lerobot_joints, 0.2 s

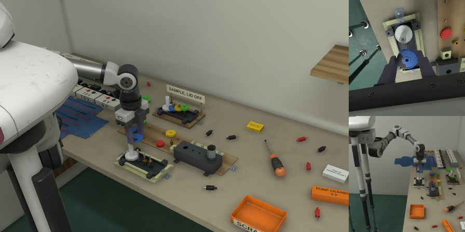R joints -63 108 97 127 78 74 37, 624 -1 116, -1 0 -100, 99 -14 -1, 41. Torso joints 642. Camera -229 -677 892, 72 44 -55, 49 -87 -6
{"j1.pos": -62.8, "j2.pos": 108.3, "j3.pos": 96.6, "j4.pos": 126.7, "j5.pos": 78.2, "j6.pos": 74.0, "j7.pos": 37.0, "grip.pos": 37, "t1.pos": 642.0}

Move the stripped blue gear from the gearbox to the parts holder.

{"j1.pos": -62.2, "j2.pos": 106.9, "j3.pos": 94.5, "j4.pos": 122.8, "j5.pos": 77.3, "j6.pos": 77.4, "j7.pos": 39.6, "grip.pos": 36, "t1.pos": 642.9}
